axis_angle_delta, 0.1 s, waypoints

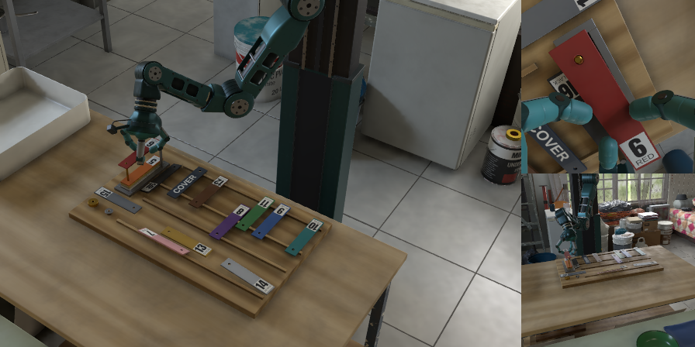R 434 -291 104, -2 -13 -99, -90 -44 7, 37, tips 0 -25 136, 26 15 137, -21 12 136. Base. Camera 1652 707 1326, -69 -35 -64, -48 88 3

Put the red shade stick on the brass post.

position: 0.1 0.0 -2.5; gripper: 2.2; thumb: 0.0 0.1 -0.1; index: -0.5 -0.3 -0.3; middle: 0.2 -0.1 -0.1
base: 0.0 0.0 0.0
